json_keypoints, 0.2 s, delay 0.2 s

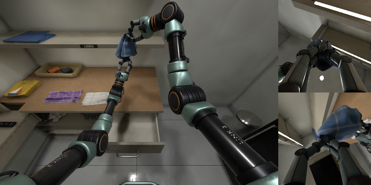R 744 50 1311, 52 74 -42, -39 -23 -89, 0, tips 0 -8 145, 12 1 147, -12 2 146. L 769 78 1158, 70 -31 64, 41 91 0, 0, tips 0 5 146, 12 -3 147, -12 -5 148. Base. Head 0 45. Camera 137 0 1490, 70 0 -71, 0 -100 0
{"right": {"points": [681.4, -39.3, 1361.7, 748.0, 51.9, 1320.0, 740.2, 47.3, 1302.2], "thumb": [0.0, -8.3, 144.7], "index": [11.5, 1.2, 146.8], "middle": [-11.5, 2.4, 145.9]}, "left": {"points": [685.2, 115.5, 1080.7, 773.3, 87.1, 1157.8, 765.2, 68.9, 1157.8], "thumb": [0.0, 5.2, 146.3], "index": [11.5, -3.3, 146.8], "middle": [-11.5, -5.5, 147.7]}, "base": [0.0, 0.0, 0.000], "head": [0.002, 0.787]}

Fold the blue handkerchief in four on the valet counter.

{"right": {"points": [681.4, -39.2, 1361.7, 748.1, 52.0, 1320.0, 740.2, 47.4, 1302.2], "thumb": [0.0, 14.9, 131.3], "index": [11.5, -18.3, 135.5], "middle": [-11.5, -14.5, 136.5]}, "left": {"points": [685.9, 117.0, 1080.9, 774.0, 88.7, 1157.9, 765.9, 70.4, 1157.9], "thumb": [0.0, -21.4, 129.8], "index": [11.5, 17.1, 135.6], "middle": [-11.5, 17.3, 135.9]}, "head": [0.002, 0.788]}
